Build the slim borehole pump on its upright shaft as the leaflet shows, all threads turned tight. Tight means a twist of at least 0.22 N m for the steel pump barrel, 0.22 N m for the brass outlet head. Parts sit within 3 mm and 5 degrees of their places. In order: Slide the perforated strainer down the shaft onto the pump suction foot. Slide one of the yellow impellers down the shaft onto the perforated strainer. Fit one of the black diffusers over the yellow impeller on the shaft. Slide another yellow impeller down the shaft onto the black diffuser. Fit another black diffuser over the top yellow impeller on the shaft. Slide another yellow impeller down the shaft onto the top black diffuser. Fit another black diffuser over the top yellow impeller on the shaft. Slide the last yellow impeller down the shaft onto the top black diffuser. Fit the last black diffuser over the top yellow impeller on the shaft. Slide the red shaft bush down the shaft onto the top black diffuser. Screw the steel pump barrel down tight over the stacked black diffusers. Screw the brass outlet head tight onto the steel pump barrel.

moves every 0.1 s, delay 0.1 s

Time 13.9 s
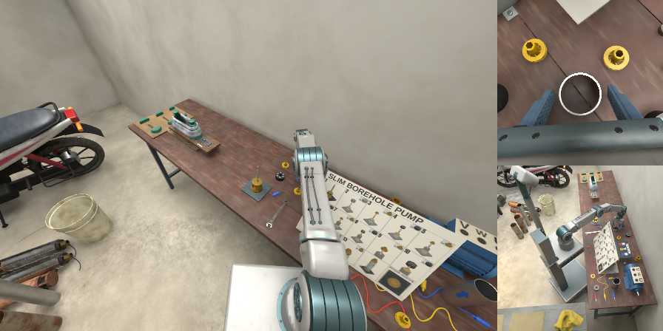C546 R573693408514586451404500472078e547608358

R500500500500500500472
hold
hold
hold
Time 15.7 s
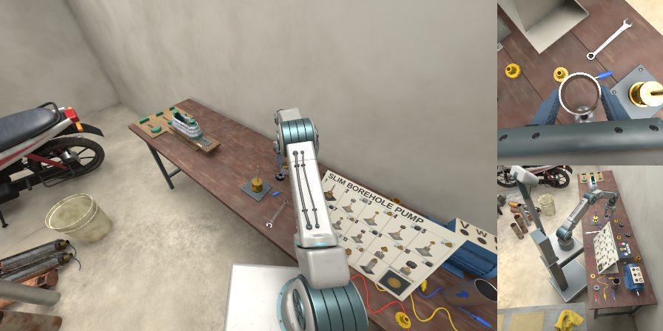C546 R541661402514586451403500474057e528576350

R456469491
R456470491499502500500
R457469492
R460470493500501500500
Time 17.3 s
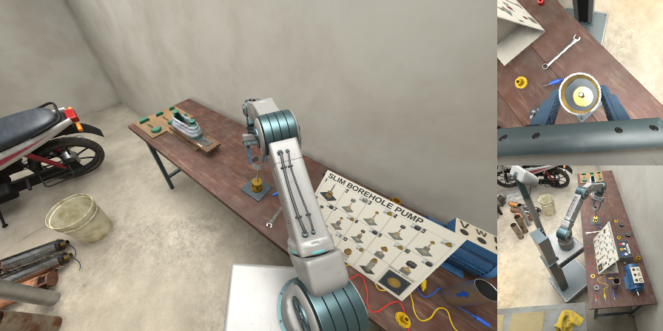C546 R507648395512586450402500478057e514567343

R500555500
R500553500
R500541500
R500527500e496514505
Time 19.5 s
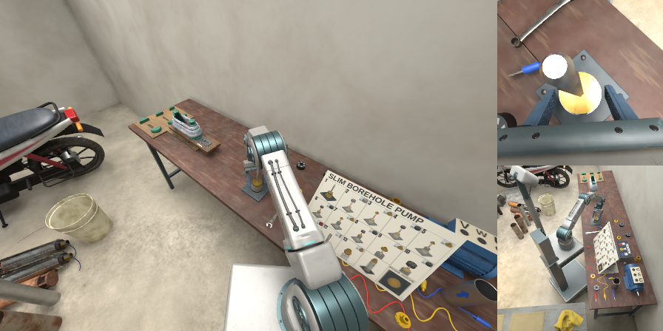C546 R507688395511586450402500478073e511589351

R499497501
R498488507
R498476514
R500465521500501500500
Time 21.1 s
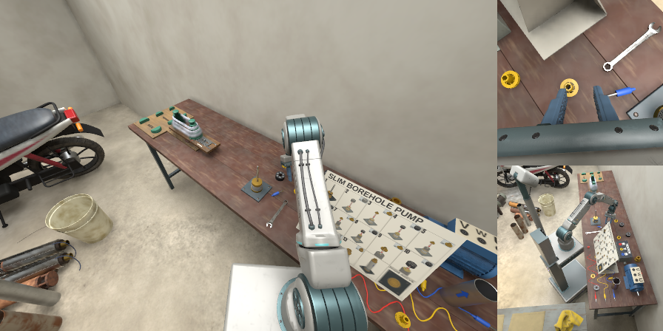C546 R556676393516586451405499469038e534575350

R510518497
R502512499
R499504500
hold
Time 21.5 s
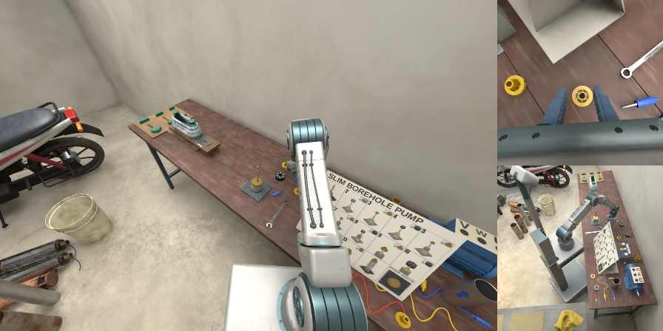C546 R562683390516586451405500468038e537578351

hold
R500512499e496508503
R500523498
R499527499
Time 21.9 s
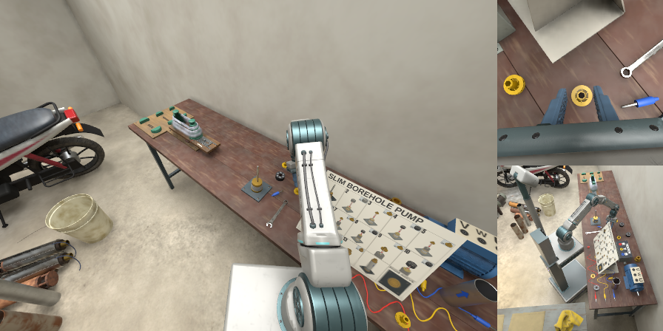C546 R562684390516586451405500468038e536579352

R500521501
R500515500
R500509500
R500504500
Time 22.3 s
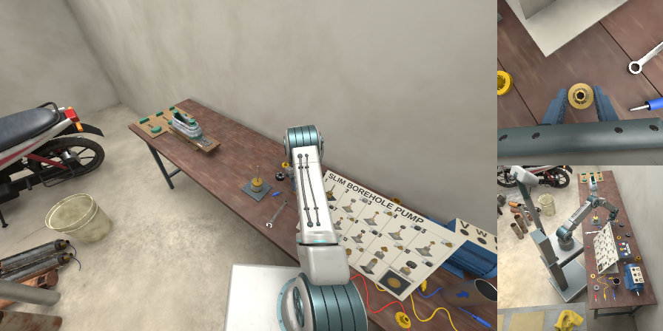C546 R562693390516586451405500468038e536585354

R500501500
hold
R500500500500500500462
hold
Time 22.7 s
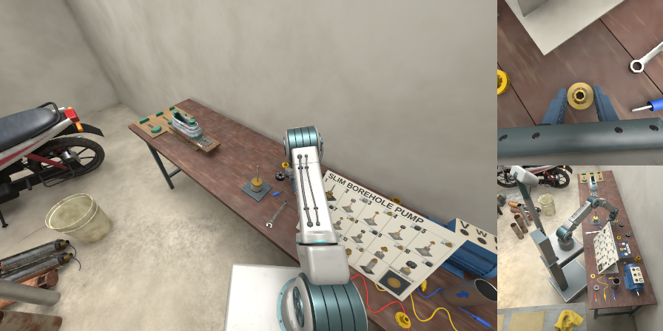C546 R562694390516586451405500468038e536586354

hold
hold
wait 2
R500486499
R498473500500499500500
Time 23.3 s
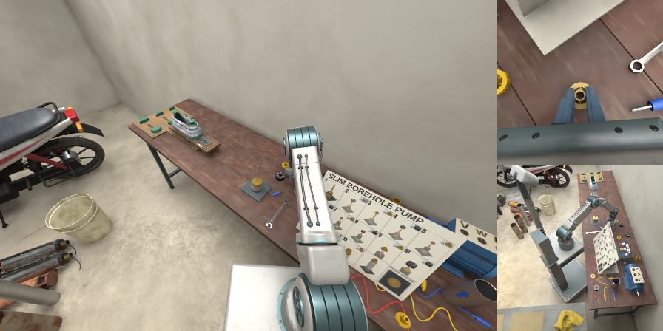C546 R562694390516586451405500468016e536586354

R487464501500493500500
R476464502500487500500
R466465502500483499500
R463467502500481499500
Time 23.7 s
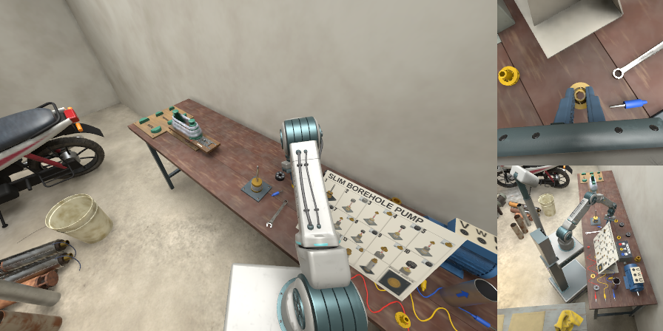C546 R555680390522586454410500456016e532576350

R461467503500480500500
R461466504499480500500
R460466504499480500500
R460467504500480500500
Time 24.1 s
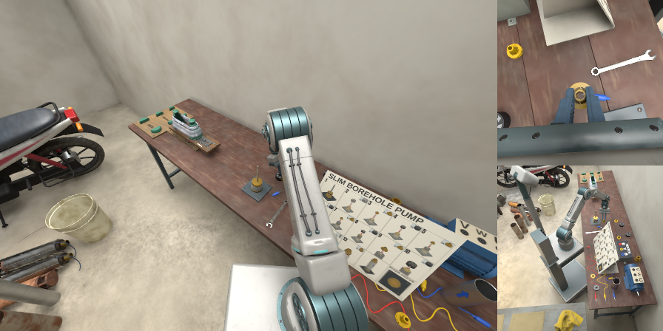C546 R539666392535586462426500433016e521565343

R460469504500480500500
R460470504500480500500
R461470505500481500500
R462469504500481500500
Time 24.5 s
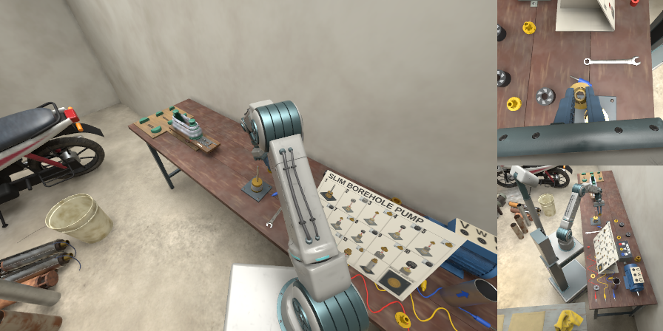C546 R522653393544586474448500414016e512558336

R465474504500483500500
R471483503500486500500
R483499502500491500500
R494511501
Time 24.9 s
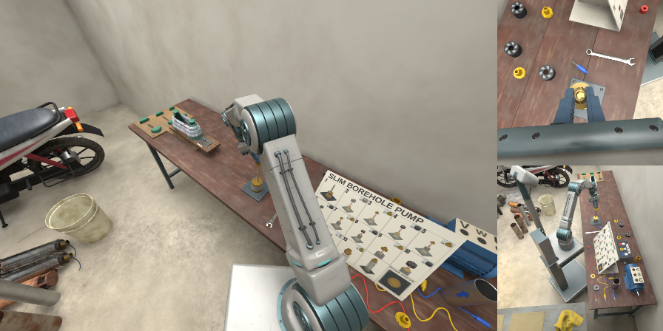C546 R509644395549586484469500405016e507554330

R500512500
hold
hold
hold
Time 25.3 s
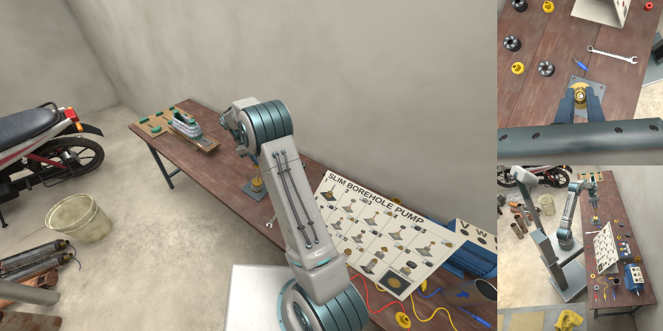C546 R508647395549586485470500404016e505555331

R500504501
R500508501
R500511500
R500512499
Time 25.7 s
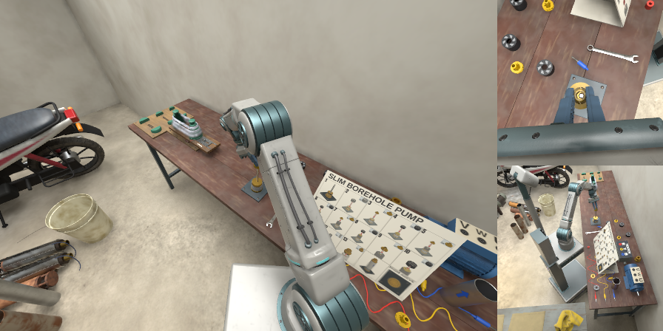C546 R508649395549586485470500404016e505556331

R500514499
R500518500
R501526501
R501532500
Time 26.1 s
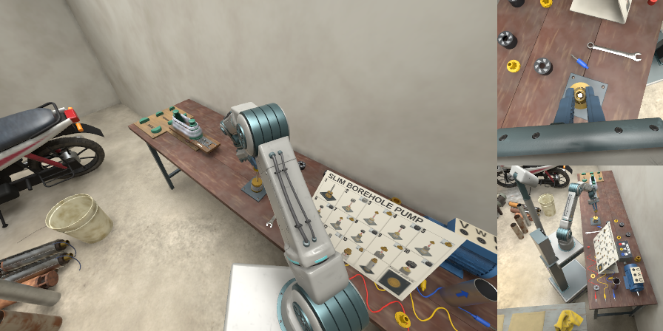C546 R508656395549586485470501405016e504559334

R501534500
R500535500
R500534500
R500534500e492518509
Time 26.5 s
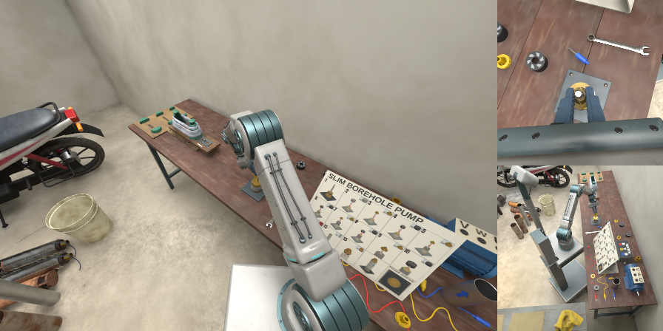C546 R508667395550586485470500405016e503563337

R500531500
R500528501
R501522500
R500517500
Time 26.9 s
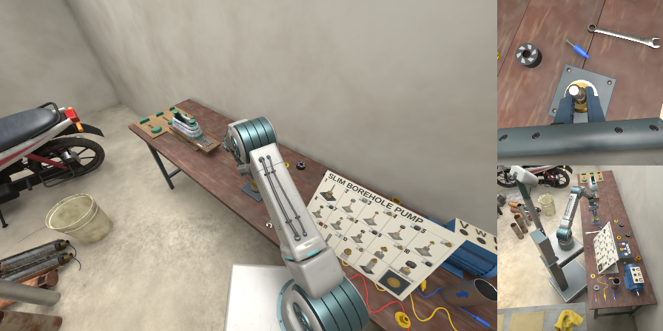C546 R508677395550586485470500405016e500570340

R500513500
R500514500
hold
hold
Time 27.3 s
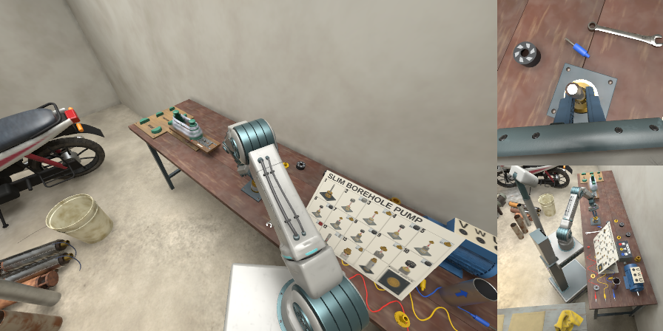C546 R508678396550585485470501405016e500572341

R500508500
R500503500
R500502500
hold
hold
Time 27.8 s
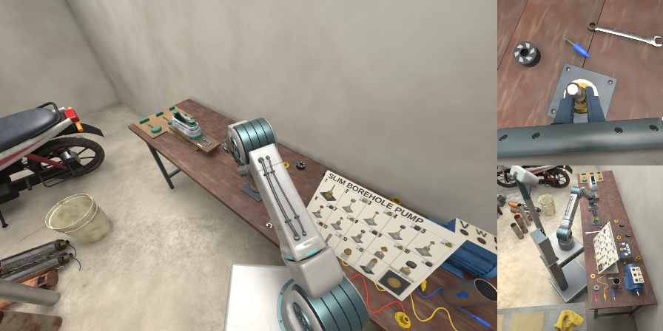C546 R508678395550585485470500405016e500571340

R500501500
R500501500500500501516
hold
R500501500
hold
